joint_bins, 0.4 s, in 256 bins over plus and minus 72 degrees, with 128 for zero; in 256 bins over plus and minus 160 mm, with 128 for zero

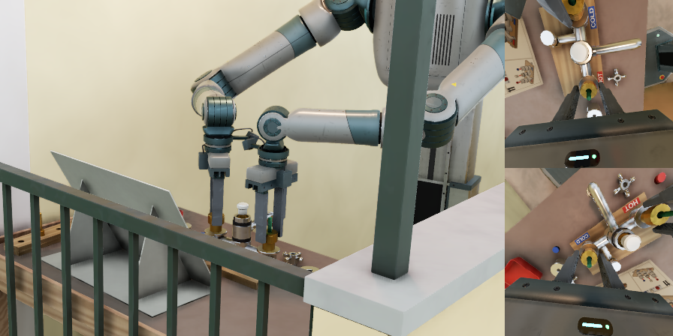R joints 34 47 -45 102 -124 94 92, 546 -345 96, 0 1 -100, 80 60 0, 48. L joints 59 -11 -80 60 -124 88 148, 577 -182 96, 0 0 -100, -98 20 0, 48. Torso joints 897. Base. Camera 2035 572 701, -84 -47 -26, -49 87 4

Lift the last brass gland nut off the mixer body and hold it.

119 121 144 128 120 137 203 95 134 129 117 129 138 122 48 96 128 128 128 128
